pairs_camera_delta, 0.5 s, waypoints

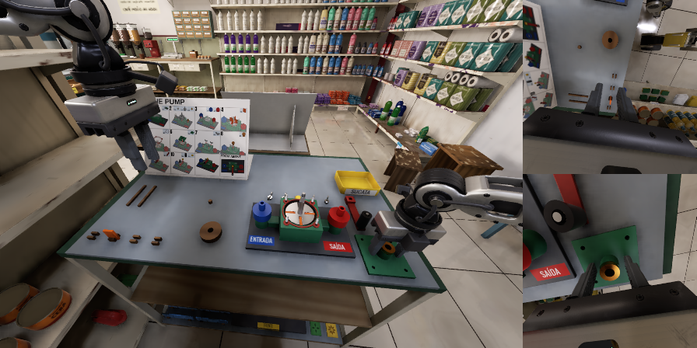R 310 191 435, 0 79 62, 100 6 -7, 50. L -223 -30 337, 0 78 62, -17 61 -77, 26. Base. Head -3 38. Camera 452, 0 -79 -62

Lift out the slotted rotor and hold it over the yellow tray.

R: position x=+1 y=-38 z=-29 rotation rx=+0.0 ry=+0.0 rz=+0.0 | L: position x=+47 y=+4 z=+8 rotation rx=+0.0 ry=-0.4 rz=-0.3 | base forward=+0 left=+0 turn_left=+0.0 | head pan=-0.1 tilt=-0.1
